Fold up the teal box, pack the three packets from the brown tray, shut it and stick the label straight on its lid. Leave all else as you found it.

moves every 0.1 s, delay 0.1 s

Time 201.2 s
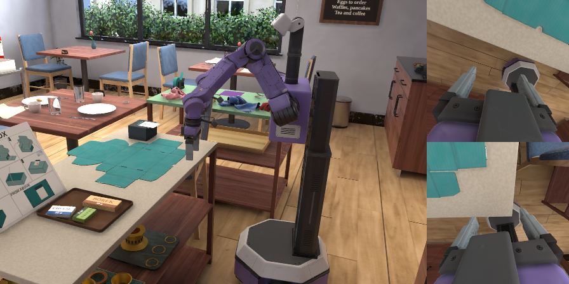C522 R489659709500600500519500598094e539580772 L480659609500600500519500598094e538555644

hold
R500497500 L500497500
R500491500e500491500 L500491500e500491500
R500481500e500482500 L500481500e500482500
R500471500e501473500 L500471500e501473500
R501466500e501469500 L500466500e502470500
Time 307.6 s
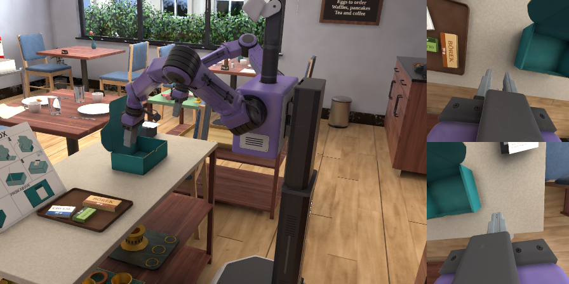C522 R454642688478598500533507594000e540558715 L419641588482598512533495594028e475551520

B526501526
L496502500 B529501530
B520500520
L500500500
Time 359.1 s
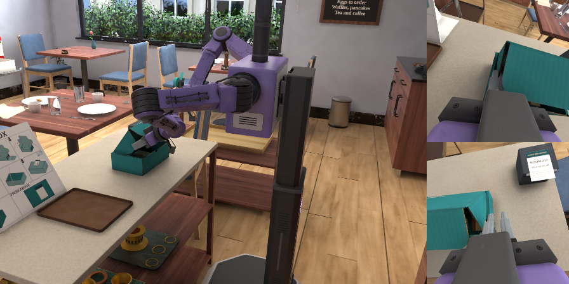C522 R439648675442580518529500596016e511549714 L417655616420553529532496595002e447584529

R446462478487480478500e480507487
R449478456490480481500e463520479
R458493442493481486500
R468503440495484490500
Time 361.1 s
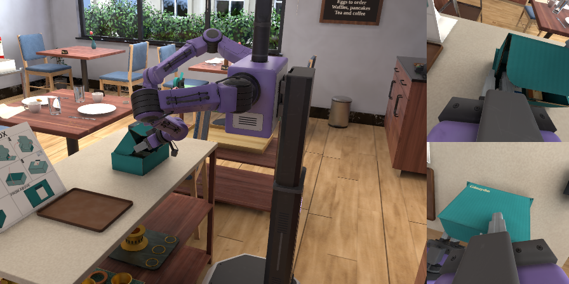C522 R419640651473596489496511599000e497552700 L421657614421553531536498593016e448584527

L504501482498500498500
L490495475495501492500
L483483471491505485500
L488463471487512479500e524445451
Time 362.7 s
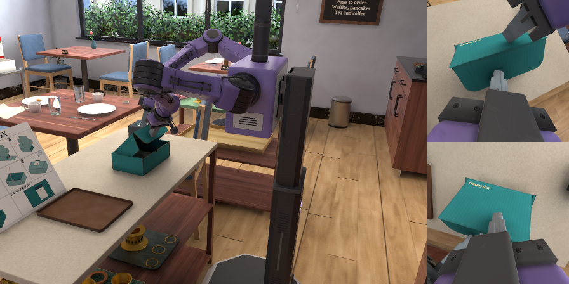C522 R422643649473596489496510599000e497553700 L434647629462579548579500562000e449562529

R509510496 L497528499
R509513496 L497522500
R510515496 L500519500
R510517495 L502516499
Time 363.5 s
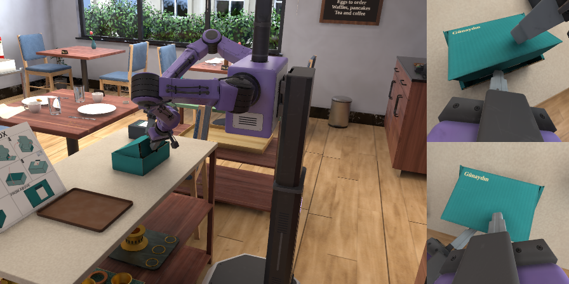C522 R428652647473596489496511599000e496553699 L435661628463579549579499562000e447572531

R507521497 L505488471497489491500e507488476
R506521498 L494480456495481484500
R505520498 L483476446493475478500
R504519498 L476474442493472475500
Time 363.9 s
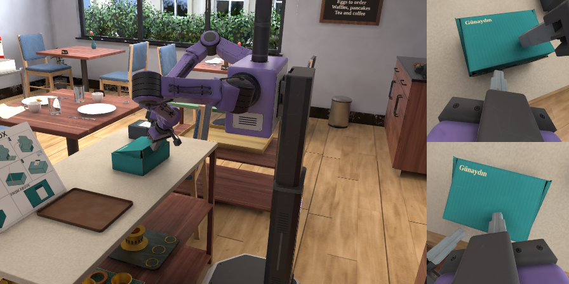C522 R430658646473596489496511599000e495555698 L436657619465584542570494571000e449570525

R503517499 L475474445493472475500e521474464
R502514499 L478477454494476478500e518483470
R501512500 L484482465495481483500
R501510500 L491489479497489489500
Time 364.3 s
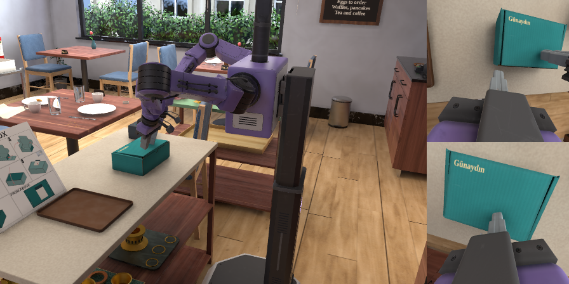C522 R431663646473596489496510599000e493557697 L429650602478593529544484588000e456562514

R501508500
R501505500
R501498500e501501502
R501484500e505494505
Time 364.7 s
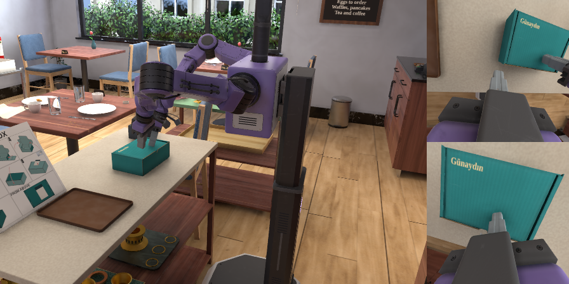C522 R431665646473596489496511599000e493558696 L428648598482595526537482591000e458560511

R505470505500501500500e512483510
R513457516501504500500e523469516
R524454528502508500500e532463522
R534458539502511499500
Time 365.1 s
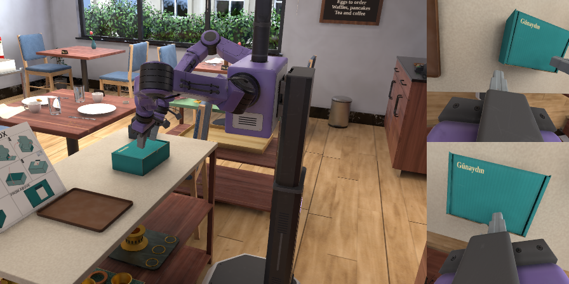C522 R433656648473596490498510599000e495554699 L428648598482595526537482591000e458560511

R537466542502512499500
R534475538502511499500
R526483529501508499500
R515490517501505499500
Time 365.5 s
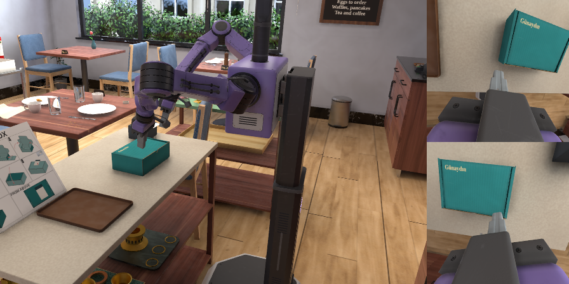C522 R443646661472596495510508599000e507543707 L428648598482595526537482591000e458560511

R507495509
hold
hold
hold
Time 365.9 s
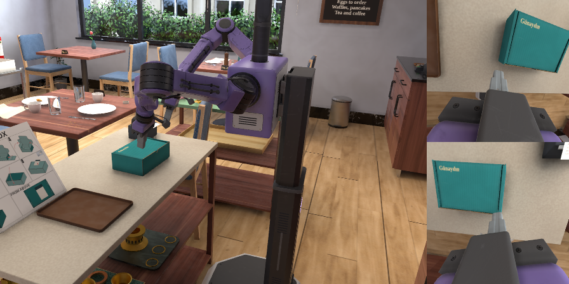C522 R445644664473596496513507599000e512540709 L428648598482595526537482591000e458560511

hold
B498500491
B494500475
R501500500 L500500501 B490500457
B488501448
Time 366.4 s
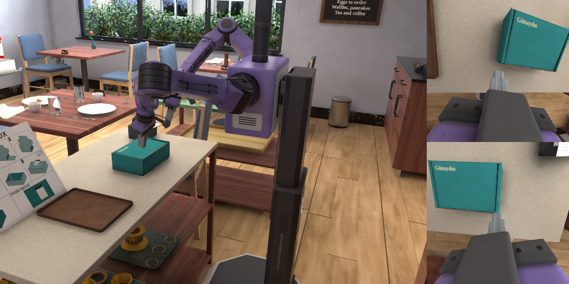C522 R448644667473596497516507598000e515540710 L429648602483595526540482590000e457560512

R503499502 B489501452
B493500469
R499500500
R497501498 L498501497
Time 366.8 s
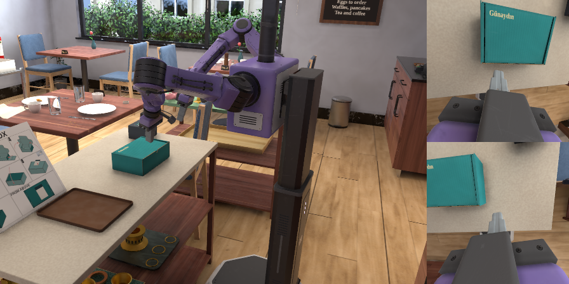C522 R461644677472596500527508596000e532540712 L434647615486595528550483585000e450560524

L498501498
hold
hold
hold
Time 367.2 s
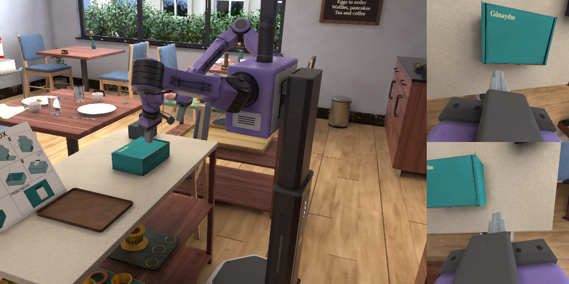C522 R460644677472596500527507596000e532540712 L433648614486595528549482585000e450560524

L500500500
hold
hold
hold
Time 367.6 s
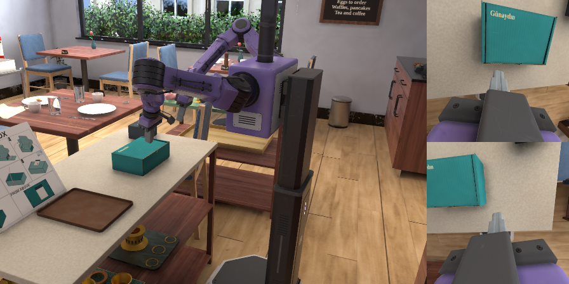C522 R460644677472596500526507596000e532540712 L433648614486595528549482585000e451560523

hold
R496504509509495501530 L496497506497509504500
R490509519518490502500 L492495511494519508500
R485513529528484503500 L487492517490529512500
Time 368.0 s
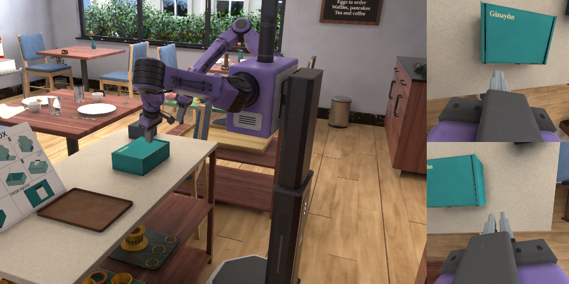C522 R459644678472596503525504597027e531540712 L433647615486595527552484584000e451560524

R481515534534482503500e469496469 L485491520488535514500e493493530
R480515536537480504500 L483490522487538515500e494493531
R479515537538479504500 L483489523487539515500e494497531
R479514537538479504500 L483489523487539516500e496496530
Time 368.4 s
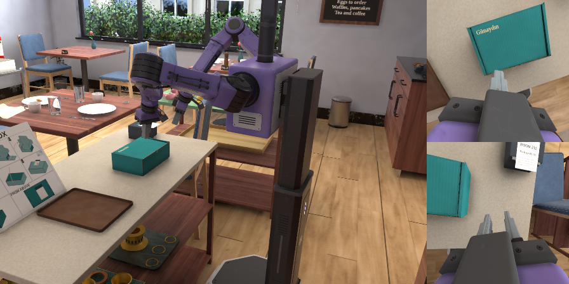C522 R453649688465589529507471596030e523539703 L428645620481596521580503560000e448557532

R478514536539479504500 L483489524487539516500e496498529
R478513536539479504500 L482489524487539516500
R478513535539478505500 L482489525487539516500
R477512534538478505500 L482489524487539516500
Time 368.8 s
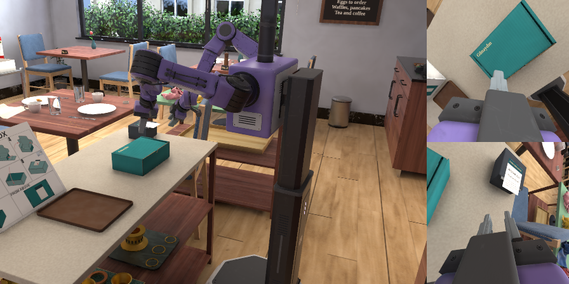C522 R446654699451570552489436576030e513543693 L422641628474595516595523520000e447556541

R477512532538478505500 L483488524487538516500e499501522
R477512531538479504500 L485489522488535515500
R478512529538479504500 L487491519490529512500
R480510525535481504500 L491494513494520508500
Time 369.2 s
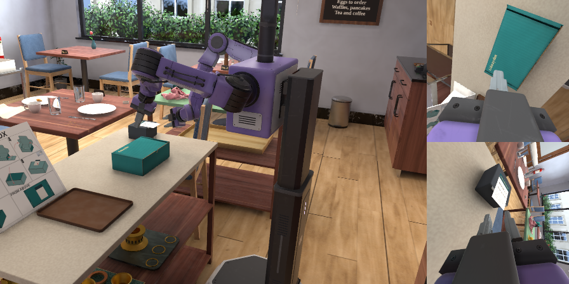C522 R439658709435543562480411541030e505554687 L417638635465593515590537478000e446556548

R484509520529483504500
R490505513520489503500
L500499500500501501500
hold
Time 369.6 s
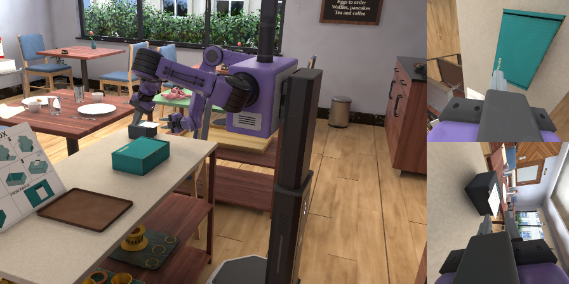C522 R434660715423522560480402510030e500567684 L415637637463591516584540464000e446557551

R500500500501499500500
hold
hold
hold
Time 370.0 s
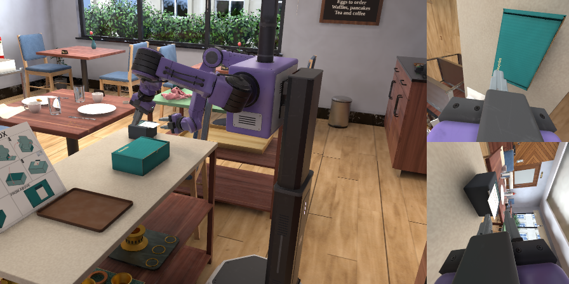C522 R433660715422520559481402508030e500569683 L415637637462591516584541464000e446557551

R495507505502500505500
R490513509504500509500
R486518512505500512500
R484516513505500511500
R485512513504500508500
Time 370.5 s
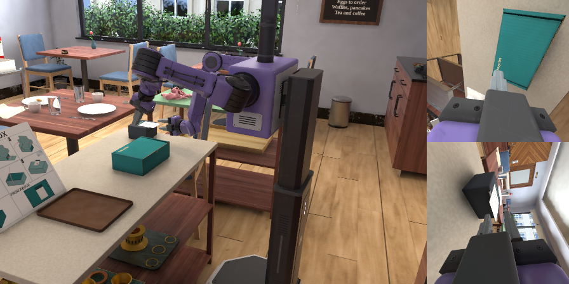C522 R431663717421513560488401505030e499576684 L415637637462591516584541464000e446556551

R486507511
R488503510
R489501508
R492500506
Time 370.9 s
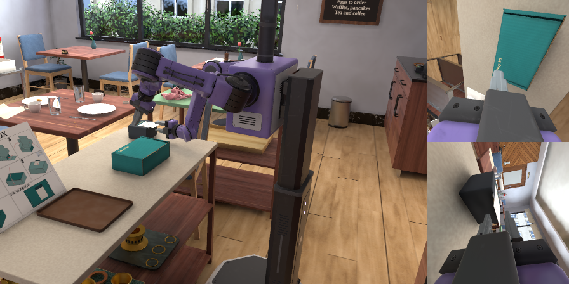C522 R426666721420505560495400502030e499585684 L415637637462591516584541464000e446556551

R495500503500500500470
hold
R500500500
hold
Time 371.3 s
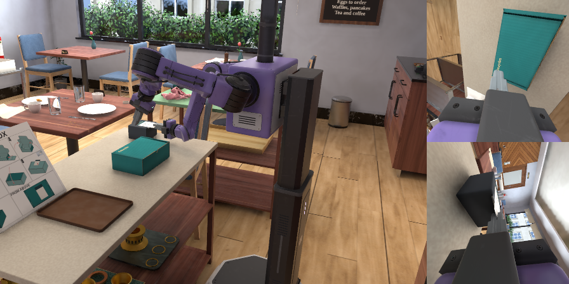C522 R424666722420505560495400502000e499586684 L415637637462591516584541464000e446556551

hold
hold
R501499500
R503492498
R506483495
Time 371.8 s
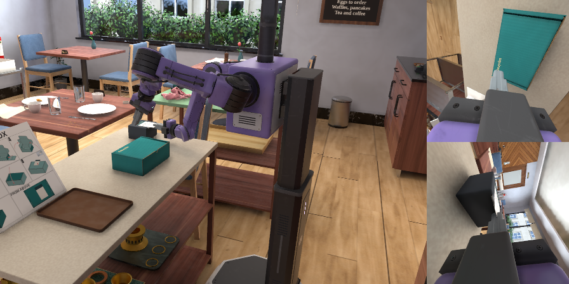C522 R424666722420505560495400502000e499586684 L415637637462591516584541464000e446557551

R510471490e500468503 Le500500501
R514464484
R512464474
R510470462
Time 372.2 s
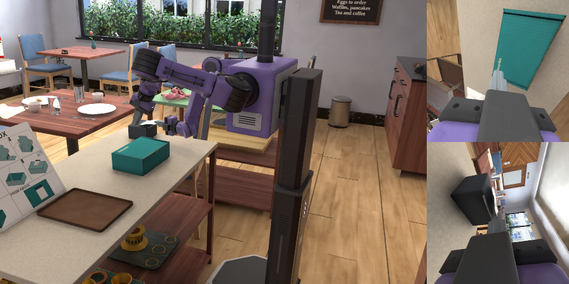C522 R427660720420506560495400502000e499578685 L415637637462591516584541464000e446556551

R506479444
R504486429500501500500e497489487
R502490419e496498486
R501492414500502499500e497506492
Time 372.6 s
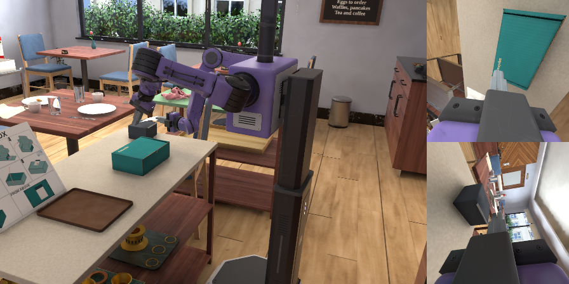C522 R430652706420506560494400502000e499569681 L415637637463591516584541464000e446556551

R501493413e496514491
R501493412499501499500e496522493
R501493412e495529489
R501493412499501500500e495535486 Le500500501
